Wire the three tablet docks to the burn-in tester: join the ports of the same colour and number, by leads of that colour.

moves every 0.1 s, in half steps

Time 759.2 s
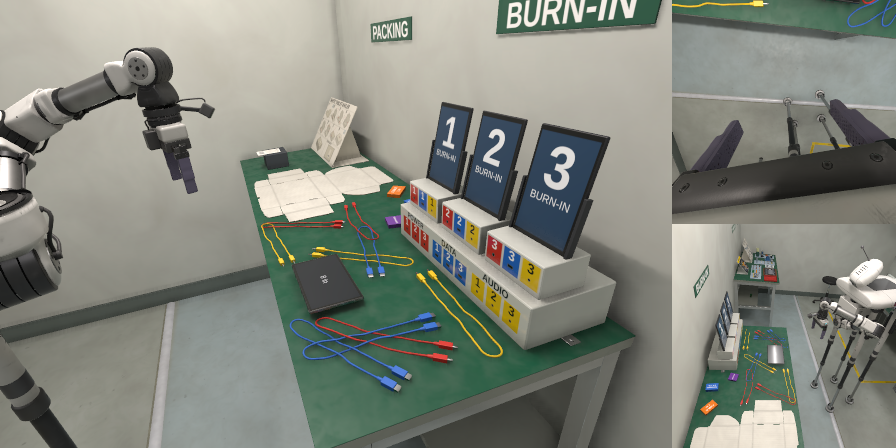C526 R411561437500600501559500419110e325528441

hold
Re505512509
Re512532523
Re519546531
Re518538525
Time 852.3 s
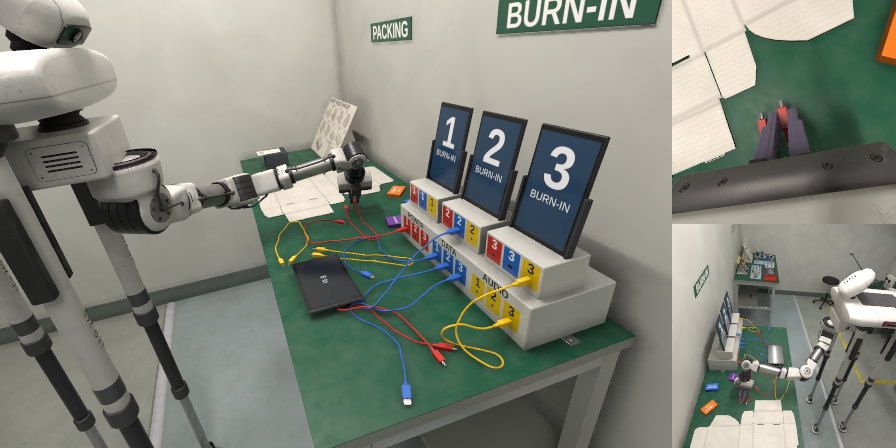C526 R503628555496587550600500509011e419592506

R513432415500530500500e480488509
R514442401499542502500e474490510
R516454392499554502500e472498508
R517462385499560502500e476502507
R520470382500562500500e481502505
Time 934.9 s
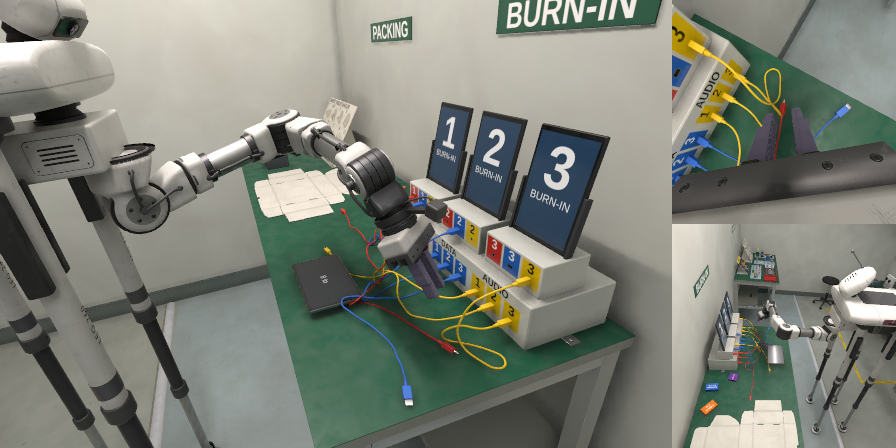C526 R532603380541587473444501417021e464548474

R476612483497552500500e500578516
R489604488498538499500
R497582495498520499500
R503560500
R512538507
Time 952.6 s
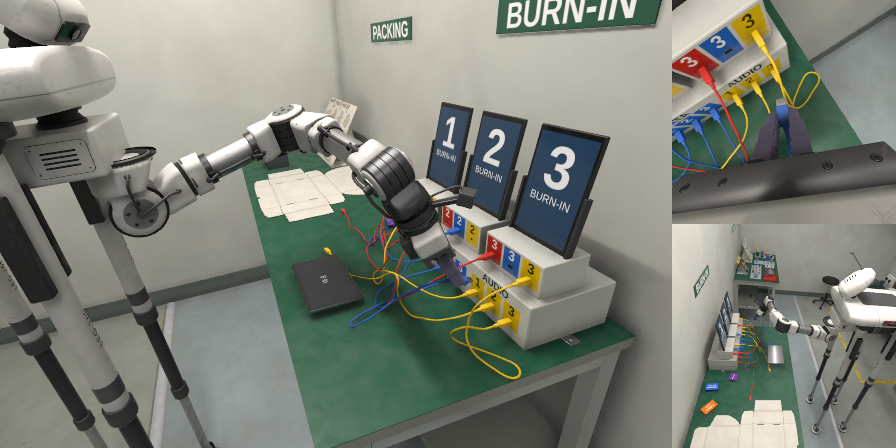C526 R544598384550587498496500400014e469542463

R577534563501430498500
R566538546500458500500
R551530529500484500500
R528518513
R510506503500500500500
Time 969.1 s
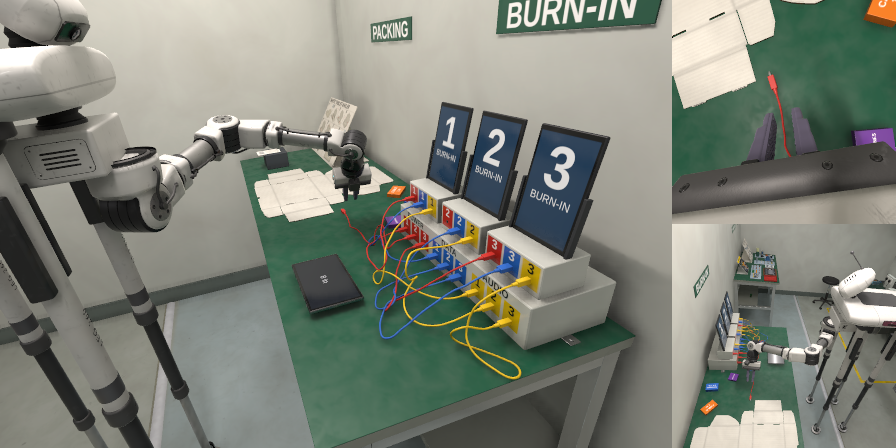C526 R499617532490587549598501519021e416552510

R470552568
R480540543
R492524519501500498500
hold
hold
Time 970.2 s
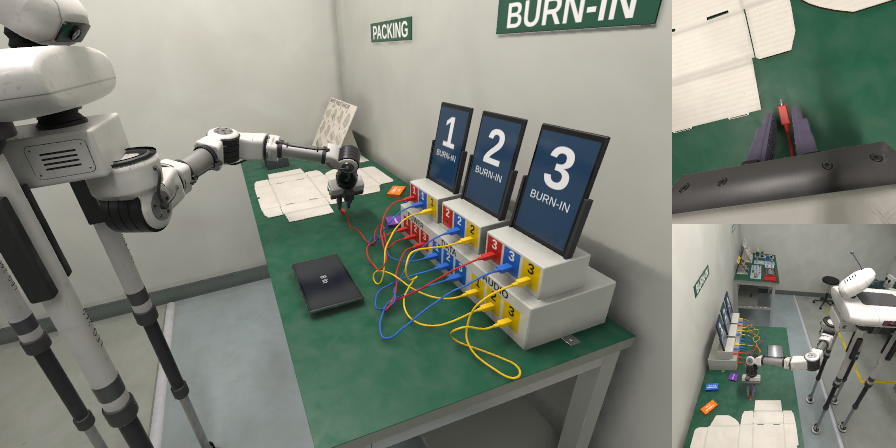C526 R493630545487587548596500527021e413560511

R498522506
R499516504
R500512503
R500510500e506500499
hold
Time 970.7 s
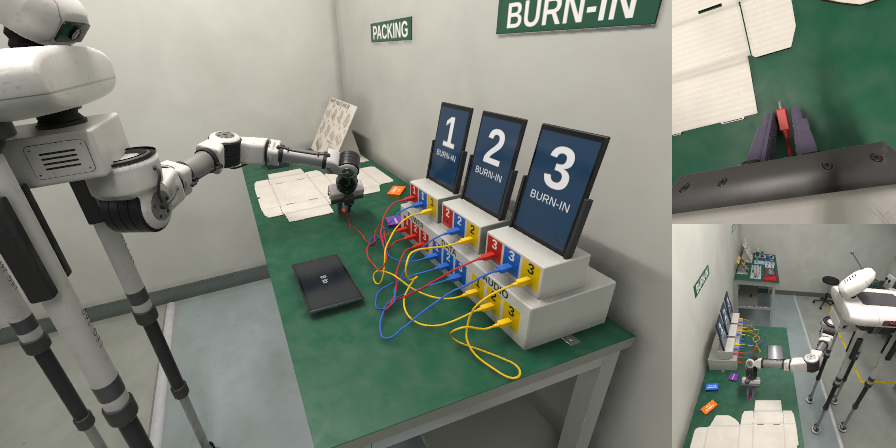C526 R493634547487586549596500527021e414562511

hold
hold
R500508500499500502479
hold
hold
hold
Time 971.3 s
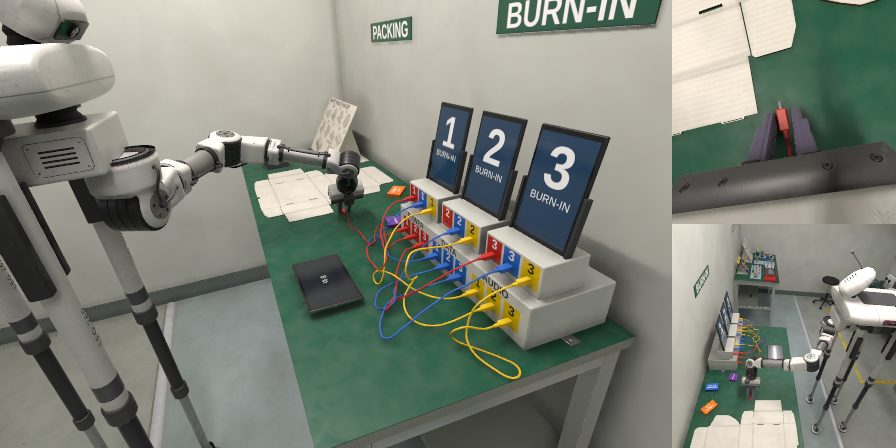C526 R493634547486586549596500527021e414561511

R498508499
hold
hold
hold
R499486492
R502462481499502502500
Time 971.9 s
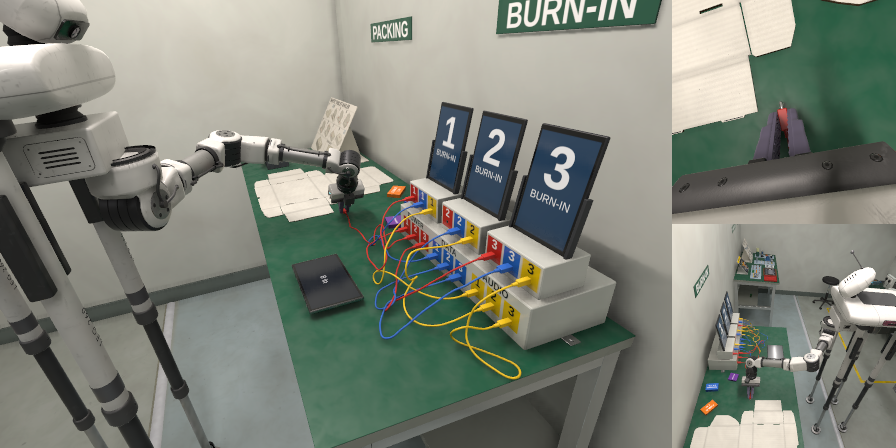C526 R493633546486586548596500527011e414561511

R515434460500506500500e498458496
R525420435500514500500
R533416413500528500500
R537420401500542500500e498450493
R539430395499550502500e499452492
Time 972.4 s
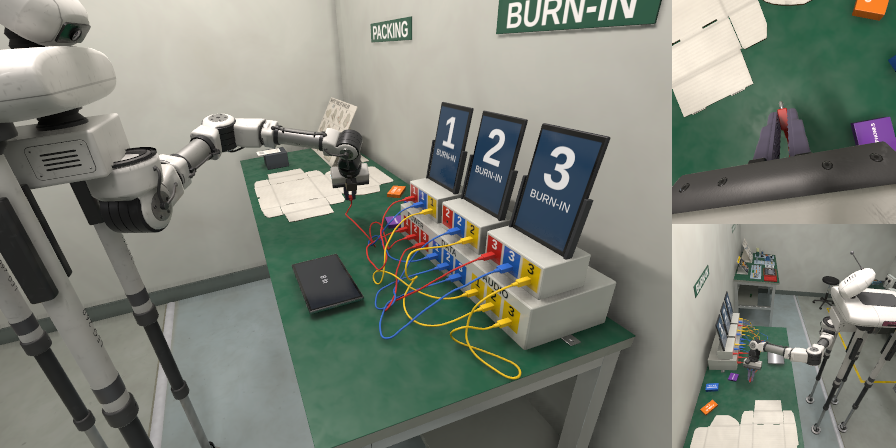C526 R501613526498586551600500503011e414550510

R542434392499556502500e502458491
R543438388498558499500e502466491
R544440386498560499500e506466489
R545446385500560500500e516472487
R547450383500560500500e524480486
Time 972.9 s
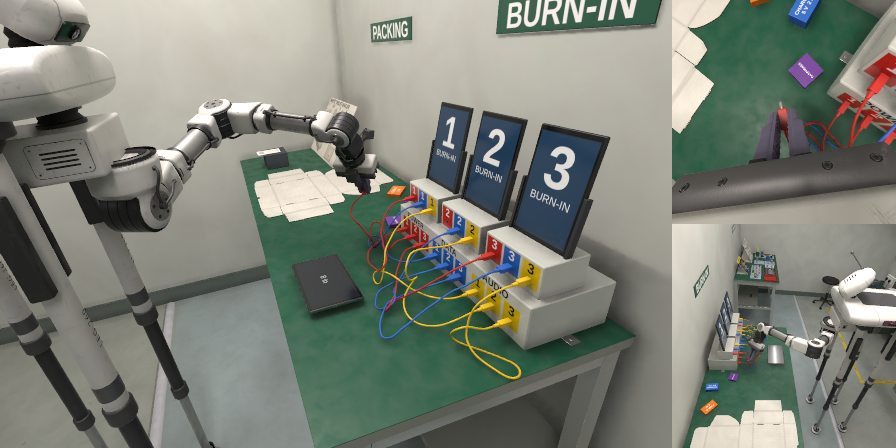C526 R511598500522586546590500457011e415540507

R549458380500558500500e533488485
R551462378498558499500e540492483
R553472375499560502500e546498481
R557480376500560500500e553504479
R563498379498556499500e563512474
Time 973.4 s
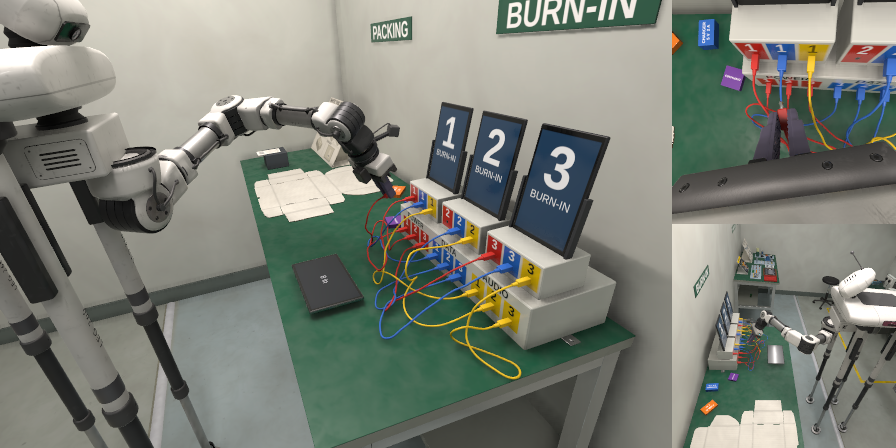C526 R525590468541587529556501417011e427538502

R568516385498548499500e571522470
R569546407498536499500e574534467
R564566431500524500500e567542469
R549568465e545538480
R533554488500504500500
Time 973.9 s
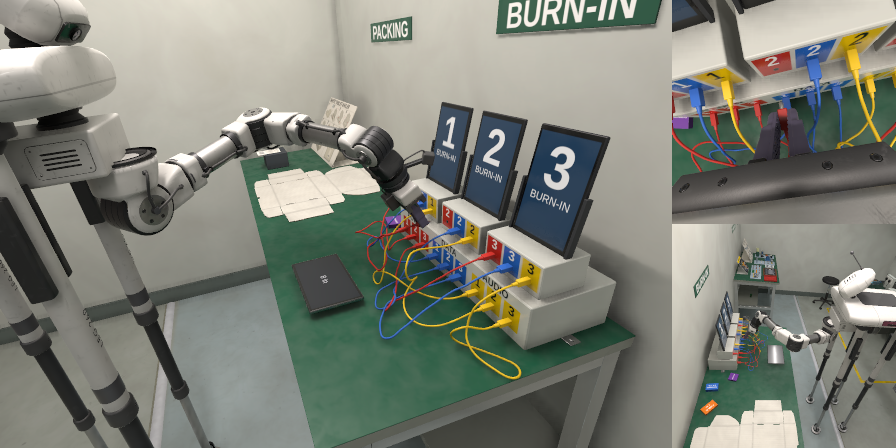C526 R542602447547587515530501405011e444546494

R514530501498500499500
R504512501
hold
hold
hold
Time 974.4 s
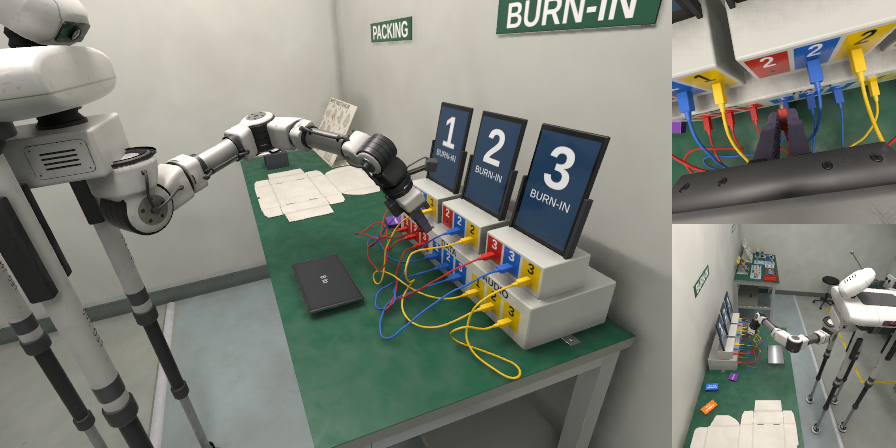C526 R543605447548587515530500404011e445549494

hold
R512494507
R524490512
R528492510
R526498509
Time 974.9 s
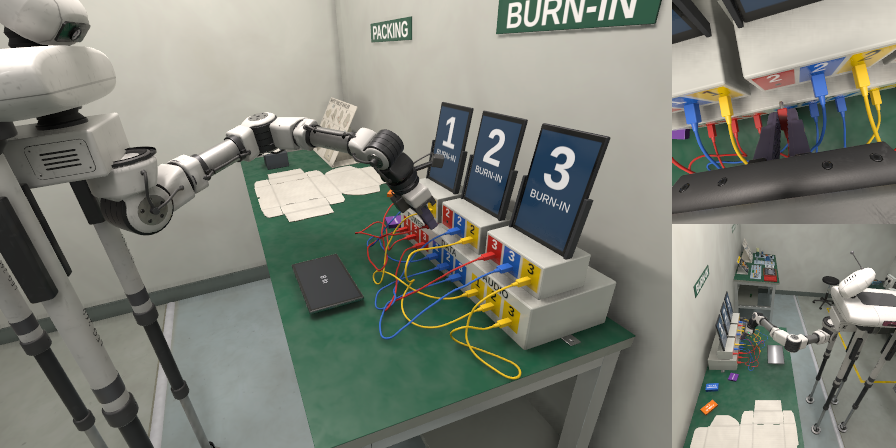C526 R548604449548587515530500405011e447549493

R525500507
R521500507501500498500
R517498504e509498492
R515498504e505494494
R513500503
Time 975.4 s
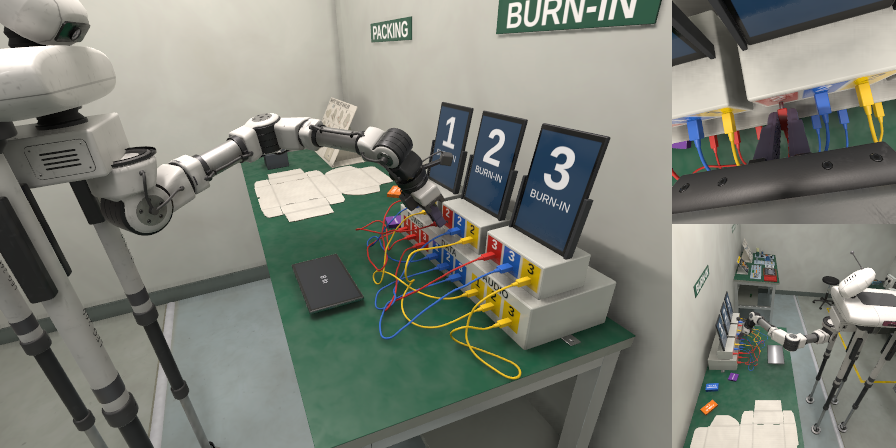C526 R552603450548586515530500405011e449550491

R510500503
R512500505
R515500507
R518500507
R522500508
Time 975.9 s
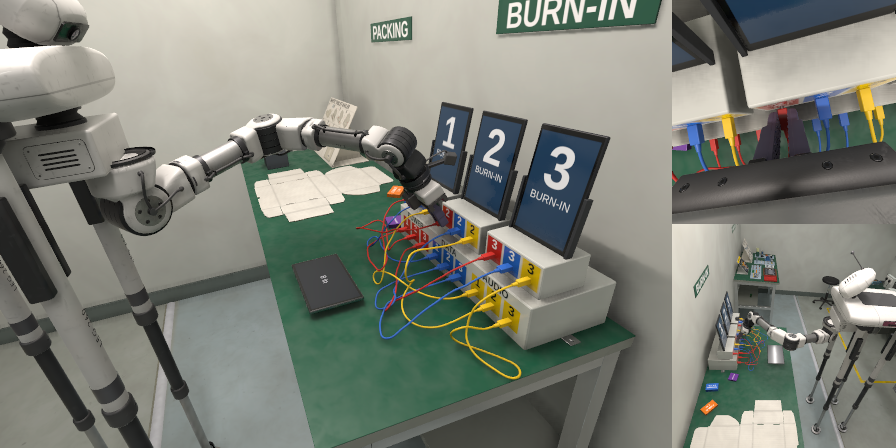C526 R554603450547587515530500404011e451550490

R524500509
R522500508
hold
hold
R509500505
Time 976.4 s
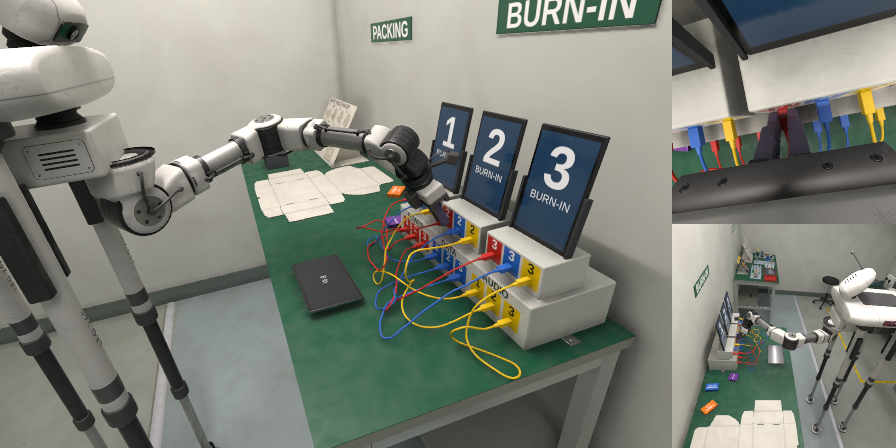C526 R554603450546588515529501404011e451550489

R499500502
R497500500
R497500500
hold
hold
R497500500499500502510
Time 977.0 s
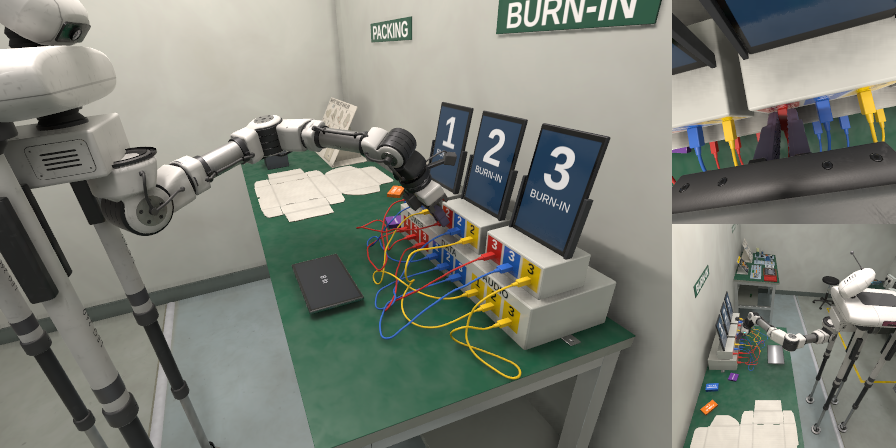C526 R554604450548586515530500404011e450551490

hold
hold
hold
hold
hold
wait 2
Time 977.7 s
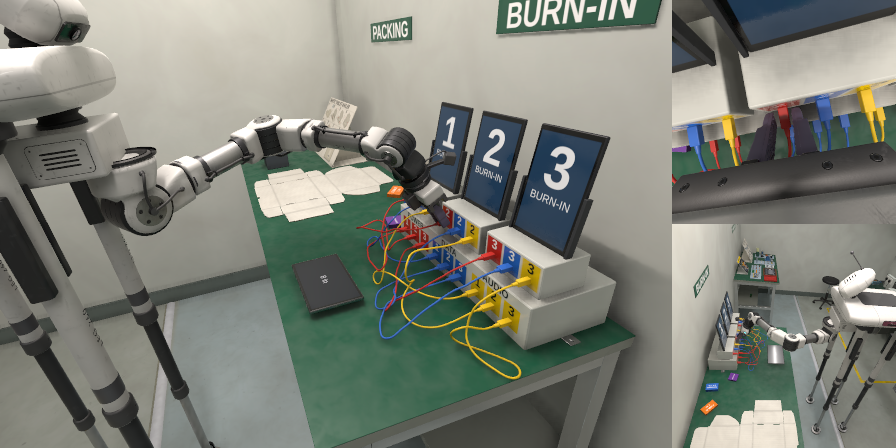C526 R554604451548587515530500404021e450551490

R488484498e492484504
R472466493e484472507
R447450485e473464514
R427446476e459460521
R405448471e451460525
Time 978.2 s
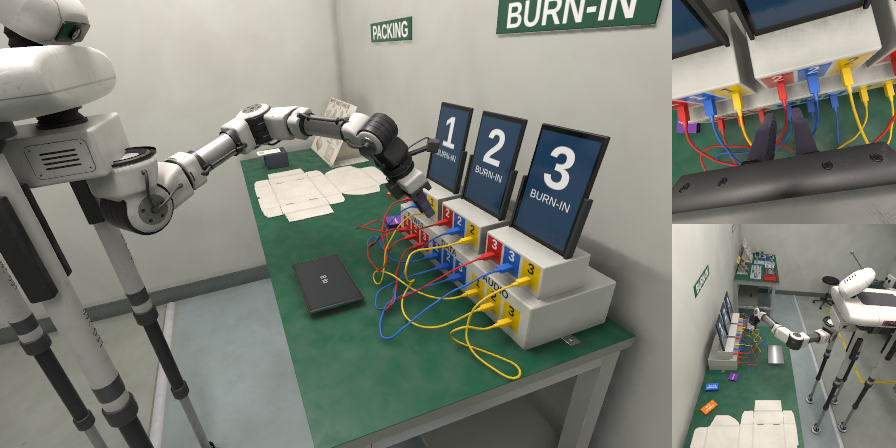C526 R542593447548586515530500404021e444544493

R392454468500500500540e444462527
R383464466500500500540e443466526
R381474465500500503540e445470522
R380482464500500503540e448474519
R380488464500500503540e457496521
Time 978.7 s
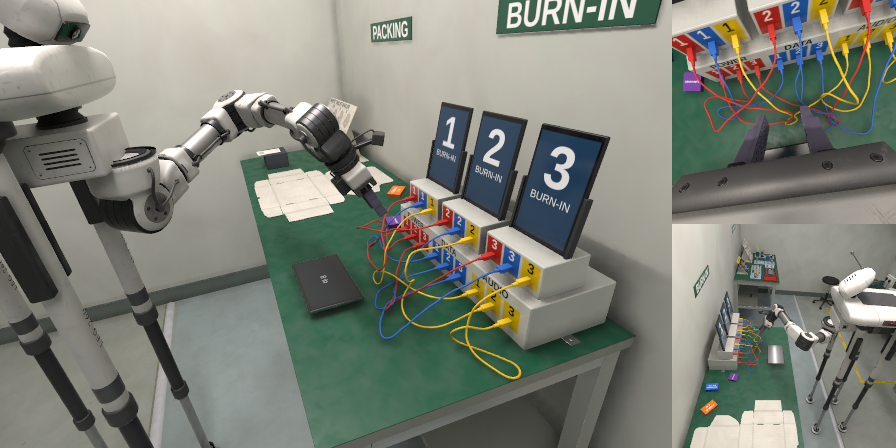C526 R512585438548586515529500404048e430535499

R384494465499500502540e469520521
R396498469499500502540
R418500477500500500540
R441500483502500501537
R469500490
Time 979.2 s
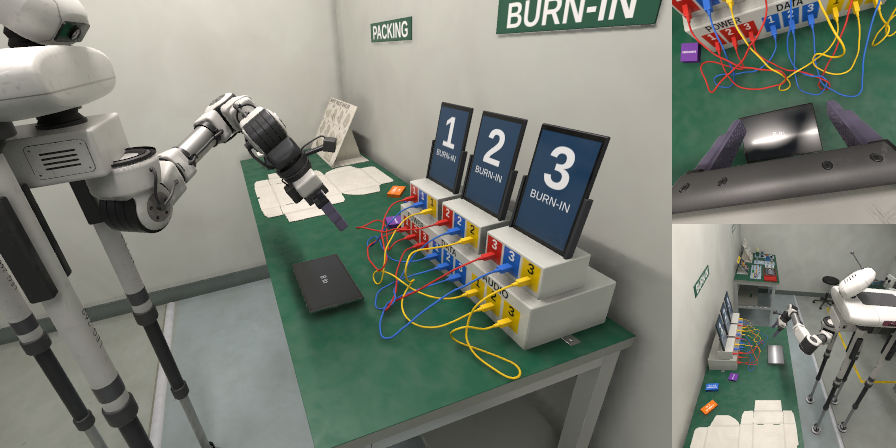C526 R491585431548586515529500404102e423537503

hold
hold
hold
hold
hold
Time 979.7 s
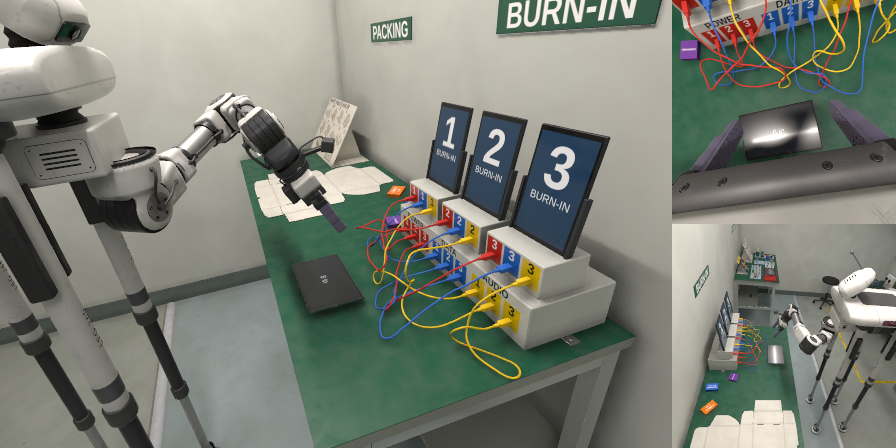C526 R490585431548587515529501404110e423537503

hold
hold
hold
hold
hold
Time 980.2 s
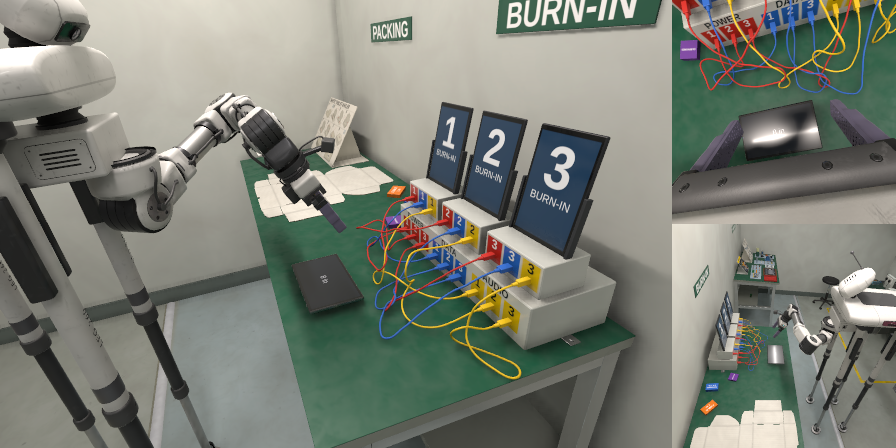C526 R490585431548587515529501404110e423537503

done
